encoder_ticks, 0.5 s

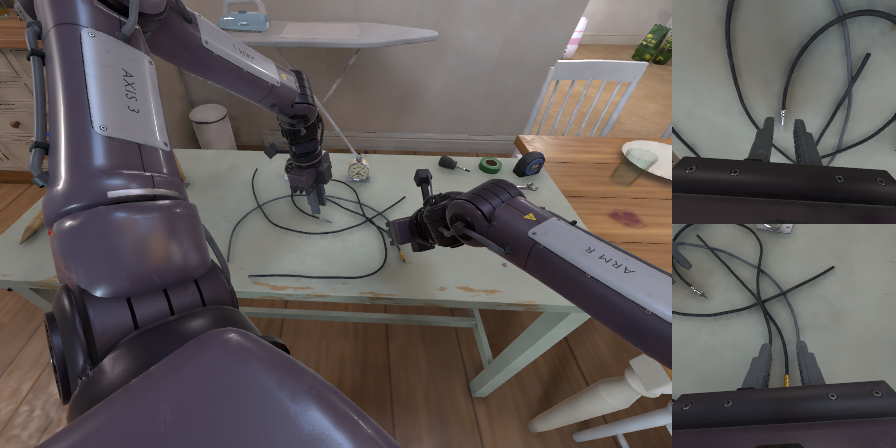R joints 90 -15 -103 63 -40 -4 -75, 513 302 52, 28 56 -78, 90 -44 0, 28. L joints -26 130 -14 97 -32 36 -127, 437 491 50, 6 -15 -99, 92 39 0, 22. Torso joints 615. Camera 109 63 547, 46 51 -72, 74 -67 0
3074,1881,873,2767,1588,1999,1193,28,1753,3528,1894,3149,1680,2457,606,22,615

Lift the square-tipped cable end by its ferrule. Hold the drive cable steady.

3074,1884,872,2772,1589,1993,1196,28,1756,3524,1894,3153,1682,2456,606,22,615
